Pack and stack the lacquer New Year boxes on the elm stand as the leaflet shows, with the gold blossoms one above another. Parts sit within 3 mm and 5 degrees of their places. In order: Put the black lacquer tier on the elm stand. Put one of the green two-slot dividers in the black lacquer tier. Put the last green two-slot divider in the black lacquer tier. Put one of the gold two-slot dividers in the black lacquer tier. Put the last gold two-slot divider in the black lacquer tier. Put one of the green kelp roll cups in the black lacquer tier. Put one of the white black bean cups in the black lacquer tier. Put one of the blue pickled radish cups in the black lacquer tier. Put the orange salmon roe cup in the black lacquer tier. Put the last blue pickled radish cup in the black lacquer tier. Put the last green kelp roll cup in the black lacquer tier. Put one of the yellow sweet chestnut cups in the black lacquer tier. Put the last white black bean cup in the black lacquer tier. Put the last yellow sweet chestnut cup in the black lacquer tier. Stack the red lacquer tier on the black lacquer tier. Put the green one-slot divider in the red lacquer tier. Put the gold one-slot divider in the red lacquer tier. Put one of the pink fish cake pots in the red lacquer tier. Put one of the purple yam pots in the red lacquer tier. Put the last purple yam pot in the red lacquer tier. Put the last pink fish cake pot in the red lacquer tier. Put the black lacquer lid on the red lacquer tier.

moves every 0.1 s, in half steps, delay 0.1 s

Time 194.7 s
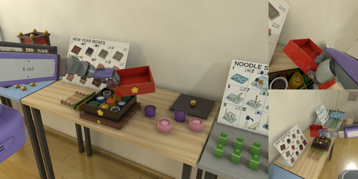C527 R473623501542589516588456518003t515539622i521561622m504554622r487553619l472556607e423583460

R440502493501534498500
R440502493502534496500
R442502492501534498500
R442502492501534498500
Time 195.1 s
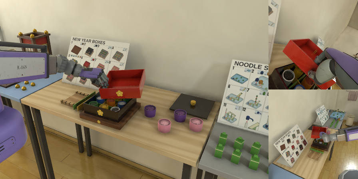C527 R461624499546589507589454495003t515539622i521561622m504554622r487553619l472556607e411584468

R442504493501534498500
R446504493499532497500
R459502493499526497500
R474500495498518499500
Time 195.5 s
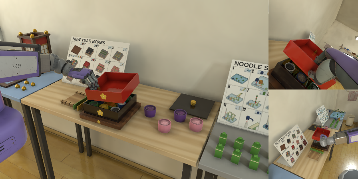C527 R449624498548588498585453475003t515539622i521561622m504554622r487553618l472556607e400586477

R486500496
hold
hold
hold
R502498496498500499500
